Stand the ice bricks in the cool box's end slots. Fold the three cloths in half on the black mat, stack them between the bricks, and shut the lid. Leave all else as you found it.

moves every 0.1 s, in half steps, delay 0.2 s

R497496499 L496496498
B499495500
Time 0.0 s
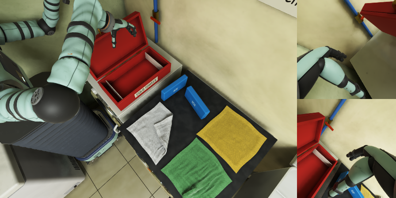C564 R466611370500600500576500566081t513490603i518589604m503590605e442571280 L405631452500600500425500434081t513510603i518411604m503411605e339642439

B496483500
B493468499
B491457499
B489451499
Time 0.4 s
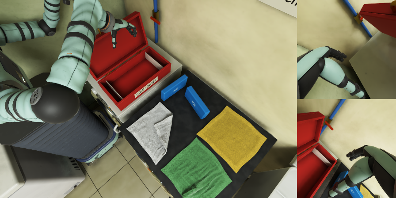C564 R468611366500600499576500565081t513490603i518589604m503590605e446571273 L407632448500600499425499434081t513510603i518411604m503411605e343642433

R505500487 B489452499
B492460499
L489500512 B495474499
hold
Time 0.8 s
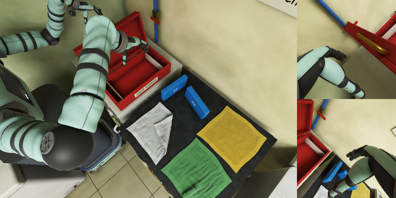C564 R481611342499600501576500565081t513490603i518589604m503590605e456571255 L420630424499600501424500435081t513510603i518411604m503411605e353642415

hold
hold
hold
hold
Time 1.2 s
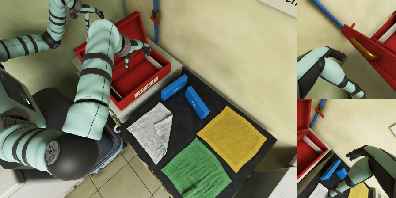C564 R480611345500600499576500565081t513490603i518589604m503590605e457571254 L419631427500600499424499435081t513510603i518411604m503411605e354642413

hold
hold
hold
hold
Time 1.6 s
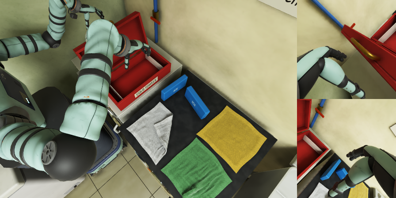C564 R481611342500600500576500565081t513490603i518589604m503590605e457571253 L421631424499600500424500435081t513510603i518411604m503411605e354642412

hold
L497488499
L498476494e497476517
L498460494e491456533
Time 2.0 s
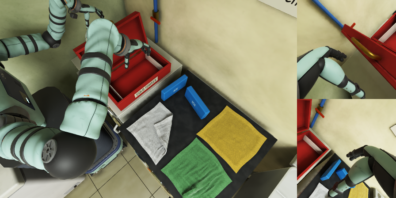C564 R481611344500600500576500565081t513490603i518589604m503590605e457571253 L420630425500600500424500435081t513510603i518411604m503411605e354641413

L496448498e490440538
L496444501e490434536
L496444501e490434528
L496456501e494450519
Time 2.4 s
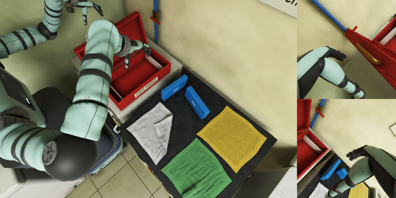C564 R481611343500600500576500565081t513490603i518589604m503590605e457571253 L421621424499600500424500435081t513510603i518411604m503411605e352629421

L494470499e495468511
L496486498e496488505
L499492498
hold
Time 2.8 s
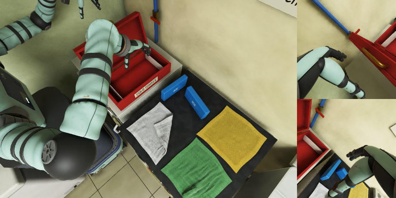C564 R481611343500600500576500565081t513490603i518589604m503590605e457571253 L420614424500600500424500435081t513510603i518411604m503411605e350621424

hold
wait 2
L494496499
L493496497
hold
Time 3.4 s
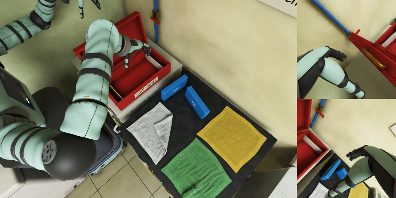C564 R481611343500600500576500565081t513490603i518589604m503590605e457571253 L420614425500600500424500435081t513510603i518411604m503411605e350620424

L496496498
hold
hold
B499496500
B496486500
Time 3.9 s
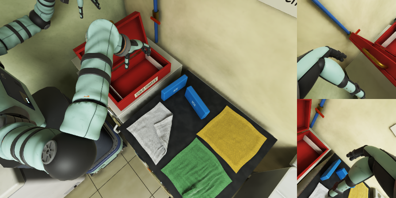C564 R481611343500600500576500565081t513490603i518589604m503590605e457571253 L420614424500600500424500435081t513510603i518411604m503411605e350620424

B493474500
B492469500
B493474500
B497487500
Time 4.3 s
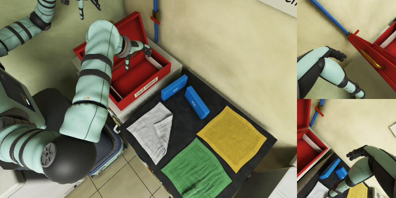C564 R483611338500600499576500565081t513490603i518589604m503590605e461571244 L422615419500600499424500435081t513510603i518411604m503411605e354620416

B499493500
B500488500
B501479501
B501470501
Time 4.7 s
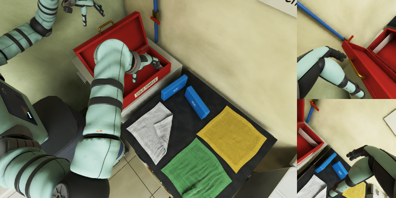C564 R488611329500600500576500565081t513490603i518589604m503590605e464571240 L427614411500600500424500435081t513510603i518411604m503411605e357621410

B500461500
B499453500
B500446500
B500442500
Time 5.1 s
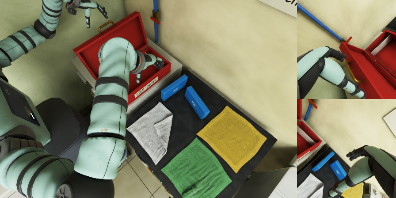C564 R497611320500600500576500565081t513490603i518589604m503590605e475571226 L436614401500600500424500435081t513510603i518411604m503411605e368620398

B500438500
B500435501
B500432501
B500431500
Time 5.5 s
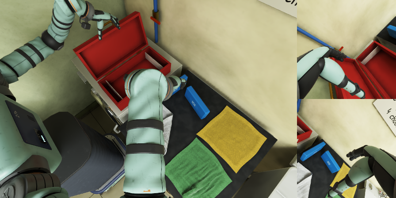C564 R514611300500600500576500565081t513490603i518589604m503590605e493571207 L453614381500600500424500435081t513510603i518411604m503411605e385620378

B500431500
B500433500
B500436500
B500439500
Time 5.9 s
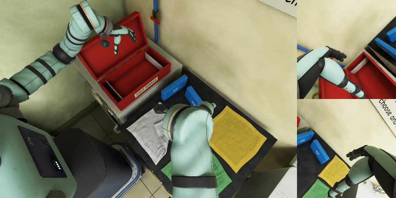C564 R534611276500600500576500565081t513490603i518589604m503590605e512571184 L473614357500600500424500434081t513510603i518411604m503411605e405620355

B500444501
B500450501
B500457500
B500464500
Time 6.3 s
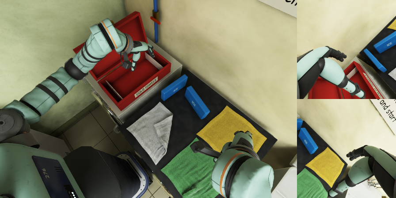C564 R551611257500600500576500566081t513490603i518589604m503590605e529571166 L490614338499600500425500434081t513510603i518411604m503411605e421620336

B500473500
B500481500
B500490500
hold
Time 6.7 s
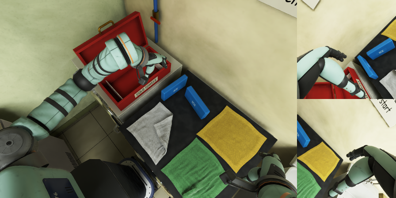C564 R561611246500600500576500565081t513490603i518589604m503590605e537571156 L500614327499600500425500434081t513510603i518411604m503411605e429620326

hold
hold
hold
hold
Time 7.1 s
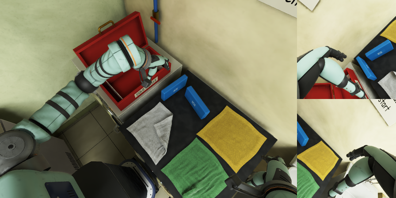C564 R561611246500600500576500566081t513490603i518589604m503590605e538571155 L500614327500600500425500434081t513510603i518411604m503411605e430620326

L501498494
R499508498e506518505 L499508498e474474523
R497526502e512542507 L497524502e449452539
R496542505e516560506 L496542505e448458538
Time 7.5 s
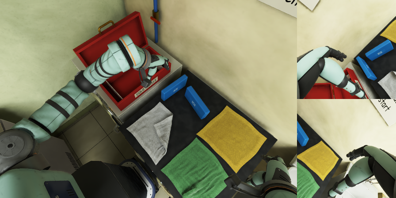C564 R562611245500600500576500565081t513490603i518589604m503590605e538572155 L501615326499600500424500435081t513510603i518411604m503411605e428618328

R498548504e516564506 L498550504e459472528
R499548498498500501500e515562504 L498548501e472488519
R499538498e512552504 L497534499e483496514
R498532497e509550503 L496530498e488498511
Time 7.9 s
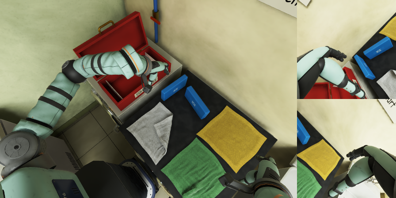C564 R562622246500600500576500565081t513490603i518589604m503590605e541586156 L500625327499600500425500434081t513510603i518411604m503411605e418612334

R495530496e511554502 L495530496e490498510
R495518496502500499500e511550502 L493518497e492494506
R494502499e507528503 L493500497e490484500
R496494498e502508503 Le497484495
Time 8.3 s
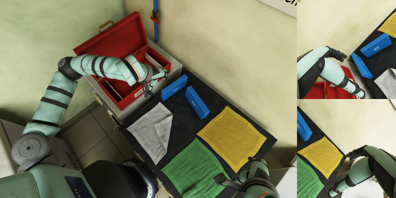C564 R562630245499600500576501566081t513490603i518589604m503590605e544597156 L500633326499600500425500434081t513510603i518411604m503411605e415611336

hold
R496498498
hold
Rt500503501i500497501m500497500 Lt500497501i500503501m500503500
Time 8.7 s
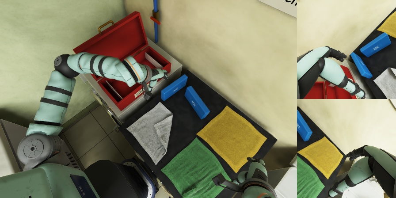C564 R561629245500600500576500566081t513490603i518589604m503590605e544598156 L500633326500600500425500434081t513510603i518411604m503411605e414609336

Rt500509501i500491501m500491500 L501502502502504499500t500492501i500509501m500509500
Rt500512501i500489501m500488500 L502506503504510499500t500488501i500511501m500512500
Rt500512500i500488500m500488500 L503512508506516501500t500488500i500512500m500512500
Rt500511500i500490500m500488500 L506516513507522500500t500496500i500501500m500501500
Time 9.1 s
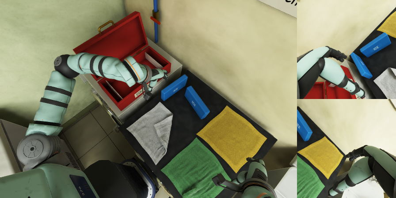C564 R561630245500600500576500566075t513495605i518582606m503584605e544598156 L500633327500600501423501436076t513505605i518418606m503416605e414610336

Rt500511500i500489500m500488500 L510520515511528498500t500484500i500510500m500505500
Rt500505500i500498500m500499500 L513522515512532497500t500497500i500503500
Rt501516498i500491499m500496499 L511524516513534498500t500487500i500507500m500505500
Rt500503500i500496500m500496500 L511524516512534499500t500504500i500499500
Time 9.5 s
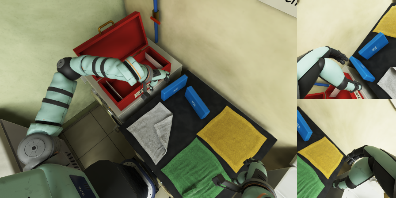C564 R561630245500600500576500566048t513509605i518569606m503569605e544598156 L503637330501600508413505452054t513492605i518427606m503424605e413617338

Rt500502500 L513524515511534498500
Rt500505500i500496500m500498500 L511524516512534497500
Rt500499500i500499500m500499500 L510524515513534498500
Ri500501500m500499500 L511524516513534498500
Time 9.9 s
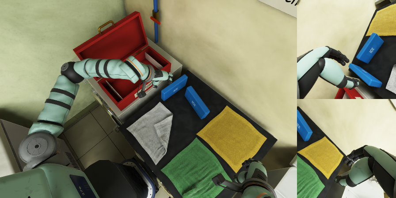C564 R561630245500600500576500566038t513515604i518565606m504566605e544598156 L506643334505599515403509476052t513492605i518428606m504427605e412625338

Ri500502500 L511524516513532498500
L511524516513532498500
L511522516512534499500
L511522516512534499500
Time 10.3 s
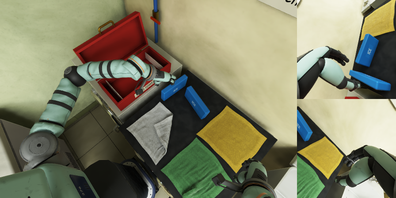C564 R561630245500600500576500566037t513515604i518564605m504565605e544598156 L509649338511597523401511502054t513494605i518428606m504427605e412631338

L511524516513534498500
L511524516512534497500
L511524516512534497500
L511524516513534498500
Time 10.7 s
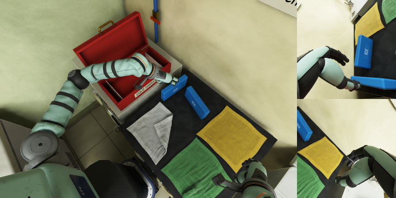C564 R561630245500600500576500566038t513514604i518565605m504565605e544598156 L512655342519594528405510529054t513494605i518428606m504427605e413636338

L511522516513534498500
L511522516512534499500
L511522516513532498500
L510524518513532498500
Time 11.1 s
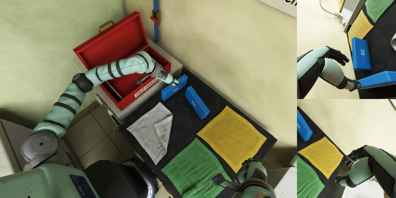C564 R561630245500600500576500566038t513514604i518565605m504565605e544598156 L516660346528591530416508553054t513494605i518428606m504427605e417641336

L511524519512532499500
L514526520512530499500
L517530522512524499500
L517534525509516499500
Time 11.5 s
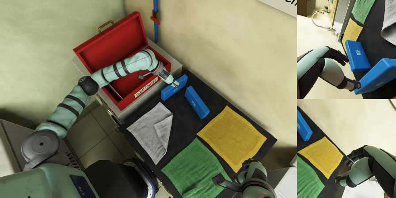C564 R561630245500600500576500566038t513514604i518565605m504565605e544598156 L519666351536588530432503573054t513494605i518428606m504427605e423644333

L516532523504508499500
L514528520
L510522515
L506514508502500499500
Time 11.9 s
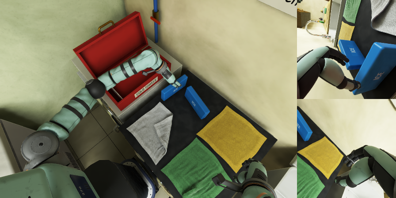C564 R561630245500600500576500566038t513514604i518565605m504565605e544598156 L523674356540587529440500580054t513494605i518428606m504427605e431645330

L501504502
L497498499500500500500
hold
hold
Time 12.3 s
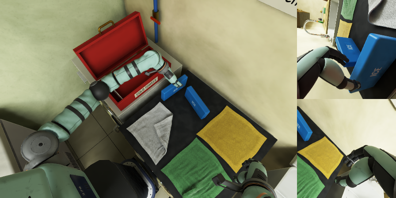C564 R561630245500600500576500566038t513514604i518565605m504565605e544598156 L525677358540587530440500580054t513494605i518428606m504427605e433645329

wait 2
R496496498 L499496498
hold
R496496498 L497494499
hold
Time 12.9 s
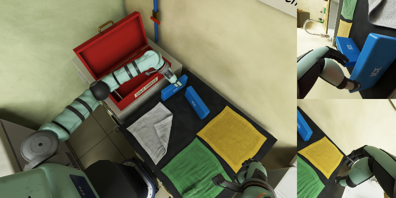C564 R561630245500600500576500566038t513514604i518565605m504565605e544598156 L525677358540587530440500580054t513494605i518428606m504427605e433644329

R497496499
Lt500502500i500499500
L496500498t500497500i500503500m500505500
L496506498
L495514496t500497500m500505500
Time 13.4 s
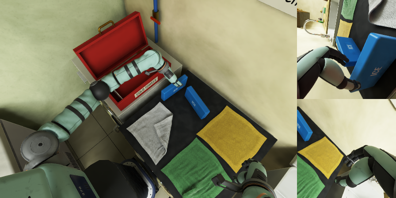C564 R561629245500600500576500566038t513514604i518565605m504565605e544597156 L525677358540587530440500580054t513494605i518428606m504428605e433644329

L495522496t500497500i500504500m500505500
L494528495i500504500m500505500
L494528495t500497500i500505500m500505500
L495522496t500497500i500506500m500505500
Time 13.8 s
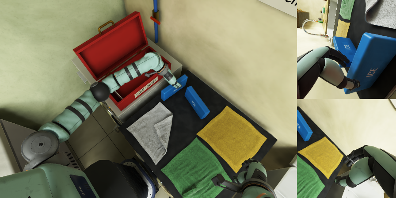C564 R561629245500600500576500566038t513514604i518565605m504565605e544597156 L524682358540587530440500580044t513490605i518433606m504435605e432647328

L495516496t500497500i500506500m500505500
L497508495t500496500i500507500m500505500
L498500497t500495500i500507500m500505500
Lt500494500i500507500m500501500
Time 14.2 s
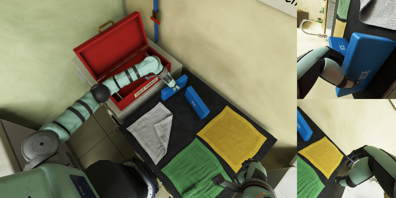C564 R561629245500600500576500566038t513514604i518565605m504565605e544597156 L524686357540587530440500580034t513487605i518440606m504441605e432650328

Lt500494500i500502500
Lt500498499i500503499m500501499
Lt501489497i500510497m500505498
Lt501480494i499517494m500509497
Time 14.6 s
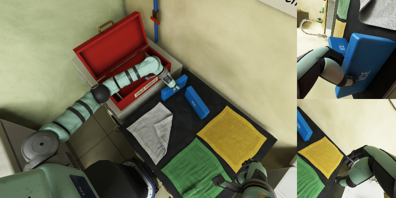C564 R561629245500600500576500566038t513514604i518565605m504565605e544597156 L524687357540587530440500580026t513482604i518444606m504443605e432650328

Lt502474492i499520493m500510497
Lm500509497
Lt502474492
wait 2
L496494498
L496488498
L496478498
L496458498
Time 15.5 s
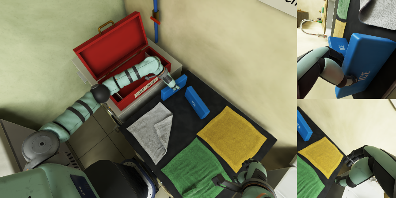C564 R561629245500600500576500566038t513514604i518565605m504565605e544598156 L524686357540587530440500580025t513482605i518445606m503445605e432650328

L493442497502498499500
L488422496500494500500
L482410495500492500500
L472412495500488500500
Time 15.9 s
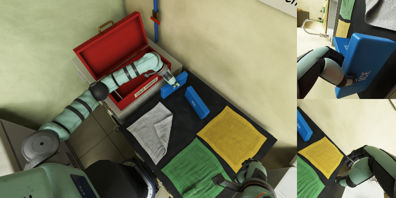C564 R561629245500600500576500566038t513514604i518565605m504565605e544597156 L523675357539587531438500579025t513482605i518445606m503445605e430646330

L463422496500484500500
L453442496500476500500
L446462496500472500500
L439480496500468500500e430490519
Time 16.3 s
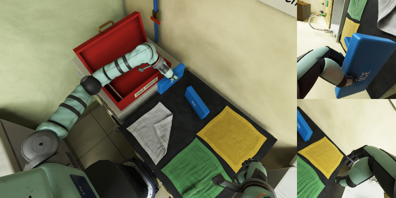C564 R561629245500600500576500566038t513514604i518565605m504565605e544597156 L516660357534587536429499570025t513482605i518445606m503445605e420640335

L438490494499466498500e427490514
L438496494499464498500
L436496495500464500500
L436496495498464501500
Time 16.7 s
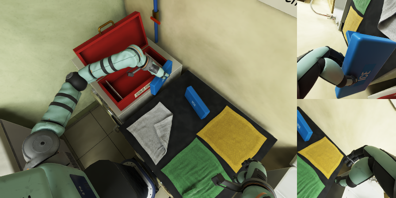C564 R561629246500600500576500566038t513514604i518565605m504565605e544597156 L502658356525586544413500549025t513482605i518445606m503445605e403638338

L438494494498464501500
L438494494500464500500
L437496497500464500500
L439494496498464501500
